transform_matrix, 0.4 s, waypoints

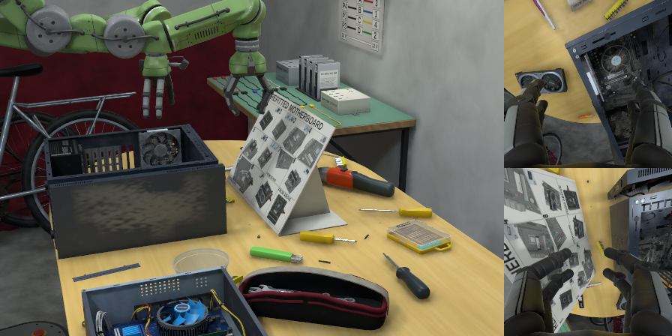R 646 -369 283, 0 0 -100, -93 38 0, 48, tips 19 -32 146, 18 32 147, -18 32 147, -18 -32 147. L 516 -86 243, 0 1 -100, -61 -79 0, 126, tips 18 74 147, 18 -74 147, -18 -74 146, -18 74 147. Base. Camera -242 -1921 759, 47 82 -34, 86 -50 -2
right matrix: -0.376 -0.926 0.002 0.646 -0.926 0.376 0.005 -0.369 -0.005 0.000 -1.000 0.283; gripper: 0.048; thumb: 0.019 -0.032 0.146; index: 0.018 0.032 0.147; middle: -0.018 0.032 0.147; ring: -0.018 -0.032 0.147
left matrix: 0.792 -0.610 0.000 0.516 -0.610 -0.792 0.005 -0.086 -0.003 -0.004 -1.000 0.243; gripper: 0.126; thumb: 0.018 0.074 0.147; index: 0.018 -0.074 0.147; middle: -0.018 -0.074 0.146; ring: -0.018 0.074 0.147
base: 0.000 0.000 0.000

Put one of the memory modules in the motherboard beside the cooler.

right matrix: -0.384 -0.923 -0.001 0.646 -0.923 0.384 -0.005 -0.368 0.005 -0.001 -1.000 0.283; thumb: 0.019 -0.032 0.147; middle: -0.018 0.031 0.146; ring: -0.018 -0.032 0.146
left matrix: 0.792 -0.610 -0.001 0.516 -0.610 -0.792 0.004 -0.085 -0.003 -0.003 -1.000 0.243; index: 0.018 -0.073 0.147; middle: -0.018 -0.074 0.147
base: 0.042 0.112 -0.132
